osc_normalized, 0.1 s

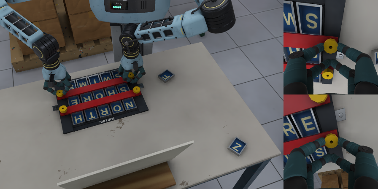R 341 -284 41, 0 0 -100, 8 -100 0, 20, tips 19 -17 129, 19 19 130, -19 5 125, -19 -5 125. L 287 3 40, 0 0 -100, -39 92 0, 20, tips 19 18 130, 19 -18 130, -19 -5 126, -19 4 126. Base. Camera 1066 31 900, -63 1 -78, 2 100 0

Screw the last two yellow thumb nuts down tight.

[0.010, 0.021, 0.000, -0.008, 0.002, -0.347, 0.91, 0.000, 0.000, 0.000, 0.000, 0.000, 0.000, 0.000, 0.000, 0.000, 0.000, 0.000, 0.000, 0.000, -0.023, -0.001, 0.000, 0.004, -0.349, 0.92, 0.000, 0.000, 0.000, 0.000, 0.000, 0.000, 0.000, 0.000, 0.000, 0.000, 0.000, 0.000, 0.000, 0.000, 0.000]
